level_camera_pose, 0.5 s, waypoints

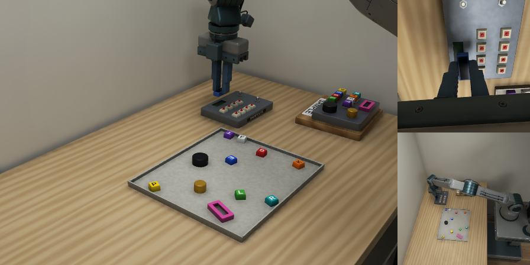R 62 431 1088, 0 100 -1, 80 -1 -60, 15. Base. Camera 1318, 1 45 89, 100 -2 0
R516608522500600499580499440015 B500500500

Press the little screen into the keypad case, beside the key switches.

R515612525499600500578500437000
